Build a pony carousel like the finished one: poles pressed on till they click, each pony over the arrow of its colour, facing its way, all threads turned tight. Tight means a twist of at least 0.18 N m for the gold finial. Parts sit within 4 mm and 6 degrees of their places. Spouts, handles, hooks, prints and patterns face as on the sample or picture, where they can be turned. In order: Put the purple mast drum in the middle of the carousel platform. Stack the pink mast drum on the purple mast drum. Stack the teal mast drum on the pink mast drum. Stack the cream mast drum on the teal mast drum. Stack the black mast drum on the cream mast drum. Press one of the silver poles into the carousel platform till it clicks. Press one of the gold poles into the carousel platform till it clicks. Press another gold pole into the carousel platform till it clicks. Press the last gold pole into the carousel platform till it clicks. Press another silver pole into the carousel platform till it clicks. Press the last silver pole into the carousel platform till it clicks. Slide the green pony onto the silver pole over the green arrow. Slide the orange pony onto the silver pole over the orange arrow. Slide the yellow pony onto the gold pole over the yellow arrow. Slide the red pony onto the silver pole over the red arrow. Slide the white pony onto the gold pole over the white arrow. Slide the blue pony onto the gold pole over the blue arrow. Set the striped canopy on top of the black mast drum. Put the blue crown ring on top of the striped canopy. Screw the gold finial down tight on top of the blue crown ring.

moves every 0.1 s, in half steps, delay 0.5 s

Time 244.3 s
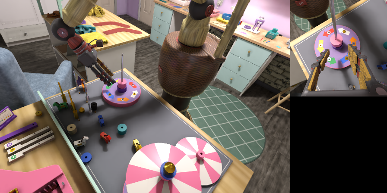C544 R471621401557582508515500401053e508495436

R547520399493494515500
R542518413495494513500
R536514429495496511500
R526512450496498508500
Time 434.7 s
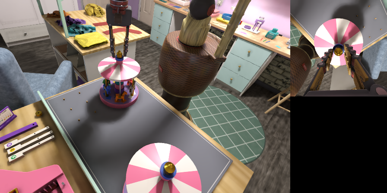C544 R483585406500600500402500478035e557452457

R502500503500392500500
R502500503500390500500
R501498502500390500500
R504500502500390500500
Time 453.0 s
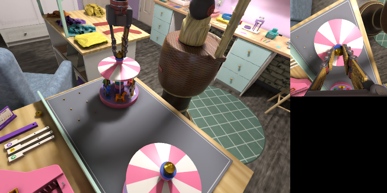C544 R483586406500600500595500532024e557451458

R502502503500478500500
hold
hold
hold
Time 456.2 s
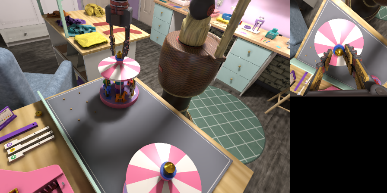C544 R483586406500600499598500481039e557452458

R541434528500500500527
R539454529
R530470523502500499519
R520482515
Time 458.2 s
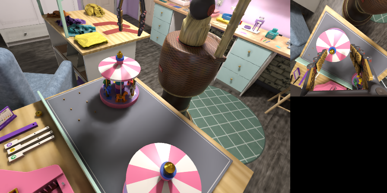C544 R494562414500600500598500480070e575443471

done
